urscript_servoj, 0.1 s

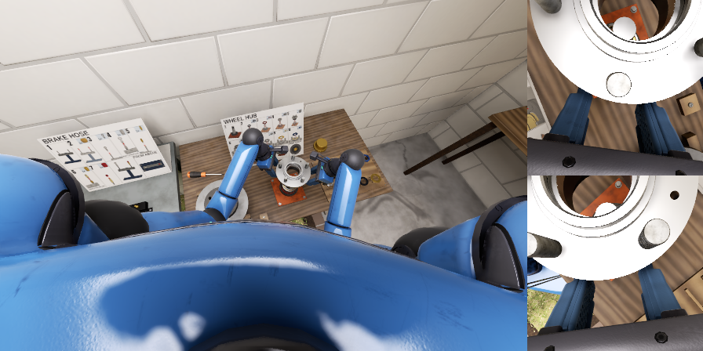R joints 9 -5 118 25 -110 102, 408 -177 201, 8 39 -92, 98 -19 0, 45. L joints -21 8 102 25 -104 108, 437 -20 197, -8 -41 -91, -98 18 0, 45. Torso joints 823. Base. Camera 92 3 917, 40 3 -92, 8 -100 0
servoj([0.1504, -0.0834, 2.0659, 0.4357, -1.9282, 1.7728]) # right
rq_move(132) # right
servoj([-0.3687, 0.1421, 1.7838, 0.4360, -1.8170, 1.8908]) # left
rq_move(133) # left
set_torso([0.823])
set_base([0.000, 0.000, 0.0000])

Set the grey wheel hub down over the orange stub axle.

servoj([0.1557, -0.0848, 2.0804, 0.4506, -1.9357, 1.7770]) # right
rq_move(134) # right
servoj([-0.3873, 0.1444, 1.7945, 0.4558, -1.8075, 1.9036]) # left
rq_move(135) # left
set_torso([0.824])
